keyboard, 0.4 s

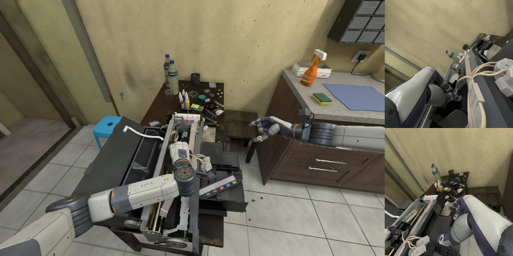R 251 451 468, -82 57 7, 10 1 100, 50, tips 15 3 124, 15 91 126, 6 44 74, -10 40 66, -21 39 59. L -64 561 448, -34 77 54, -7 55 -83, 0, tips 14 -39 125, 18 -50 125, 6 -44 73, -10 -40 65, -21 -39 59. Base. Camera 1451, 0 68 74, 100 0 0

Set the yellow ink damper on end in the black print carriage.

R> x1 L> d7 f10 w7 k2 e2 l3 z6 thumb 0 6 0 index -2 -7 1
